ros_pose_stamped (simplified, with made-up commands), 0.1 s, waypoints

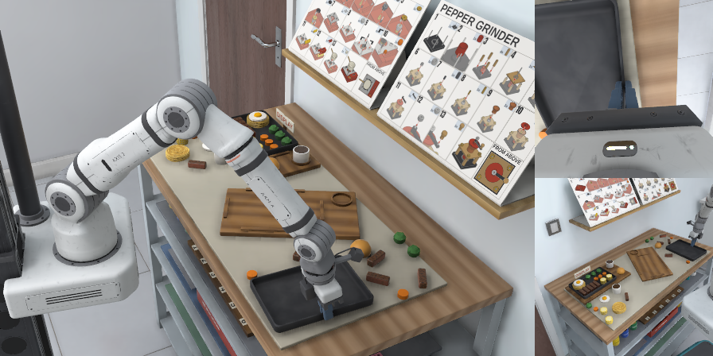R 572 -316 883, 18 2 -98, 14 -99 0, 5. Base. Camera 179 -1333 1968, 20 81 -55, 97 -24 0
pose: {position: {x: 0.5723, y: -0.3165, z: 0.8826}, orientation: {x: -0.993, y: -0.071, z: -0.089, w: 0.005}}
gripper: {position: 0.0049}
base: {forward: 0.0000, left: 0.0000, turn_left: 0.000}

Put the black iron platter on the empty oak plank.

pose: {position: {x: 0.5700, y: -0.3086, z: 0.9185}, orientation: {x: -0.987, y: -0.080, z: -0.096, w: -0.106}}
gripper: {position: 0.0000}
base: {forward: -0.0001, left: 0.0000, turn_left: 0.000}
